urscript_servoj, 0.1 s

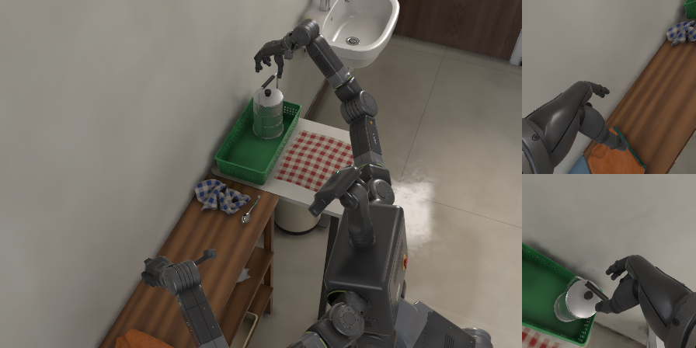R joints 132 69 -75 55 81 -89 -11, 529 -613 284, 9 -1 -100, 99 -8 9, 61, tips 15 8 127, 22 87 128, 4 83 127, -12 58 113, -26 64 107. L joints 122 60 -78 99 95 -75 13, 552 247 222, 8 -4 -100, -86 50 -9, 96, tips 15 12 123, 23 -106 124, 7 -106 125, -10 -40 66, -22 -39 60. Torso joints 144. Base. Camera 34 998 1656, 21 -63 -75, -95 -31 -1
servoj([2.3049, 1.2059, -1.3024, 0.9643, 1.4178, -1.5575, -0.1922]) # right
rq_move(92) # right
set_thumb([0.015, 0.008, 0.127]) # right
set_index([0.022, 0.087, 0.128]) # right
set_middle([0.004, 0.083, 0.127]) # right
set_ring([-0.012, 0.058, 0.113]) # right
set_little([-0.026, 0.064, 0.107]) # right
servoj([2.1242, 1.0395, -1.3596, 1.7343, 1.6602, -1.3075, 0.2351]) # left
rq_move(0) # left
set_thumb([0.015, 0.012, 0.123]) # left
set_index([0.023, -0.106, 0.124]) # left
set_middle([0.007, -0.106, 0.125]) # left
set_ring([-0.010, -0.040, 0.066]) # left
set_little([-0.022, -0.039, 0.060]) # left
set_torso([0.144])
set_base([0.000, 0.000, 0.0000])

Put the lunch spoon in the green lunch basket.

rq_move(0) # right
set_thumb([0.015, -0.013, 0.123]) # right
set_index([0.023, 0.105, 0.125]) # right
set_middle([0.006, 0.106, 0.126]) # right
set_ring([-0.010, 0.039, 0.069]) # right
set_little([-0.021, 0.038, 0.067]) # right
set_index([0.023, -0.106, 0.125]) # left
set_middle([0.006, -0.106, 0.125]) # left
set_little([-0.021, -0.039, 0.060]) # left
set_base([0.000, 0.000, 0.0001])
